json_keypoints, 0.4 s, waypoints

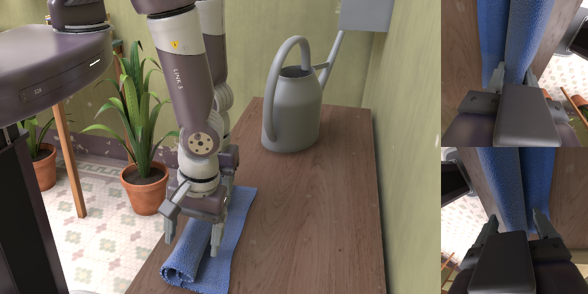R 396 -84 37, -11 -1 -99, 99 -1 -11, 76. L 397 66 29, 2 -1 -100, -100 1 -2, 41. Base. Camera 580 -577 518, -23 85 -48, 97 25 -1
{"right": {"points": [409.1, -82.7, 156.5, 348.6, -83.3, 42.3, 444.0, -84.7, 32.0]}, "left": {"points": [395.3, 67.3, 149.4, 366.6, 66.6, 28.9, 428.1, 65.7, 29.9]}, "base": [0.0, 0.0, 0.000]}

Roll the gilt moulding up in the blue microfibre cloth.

{"right": {"points": [340.1, -91.1, 142.5, 359.9, -81.4, 18.3, 429.0, -82.8, 53.5]}, "left": {"points": [449.4, 73.9, 144.7, 373.7, 66.2, 48.3, 420.3, 65.5, 25.7]}}
